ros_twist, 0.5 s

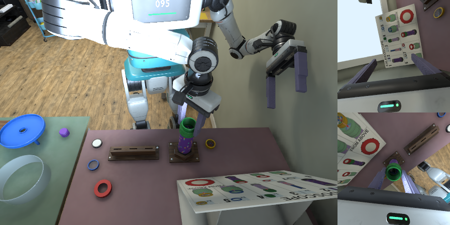R 480 15 926, 0 0 -100, -86 -51 0, 56. L 505 307 1020, 84 -38 -39, -38 11 -92, 128. Base. Camera 786 -145 1386, -62 18 -76, 24 97 3

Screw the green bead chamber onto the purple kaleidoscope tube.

right_twist: {linear: {x: 0.000, y: 0.000, z: -0.001}, angular: {x: 0.00, y: -0.01, z: -0.63}}
right_gripper: {position: 0.048}
left_twist: {linear: {x: 0.000, y: 0.000, z: 0.000}, angular: {x: 0.00, y: 0.00, z: 0.00}}
left_gripper: {position: 0.128}
cmd_vel: {linear: {x: 0.000, y: 0.000}, angular: {z: 0.000}}
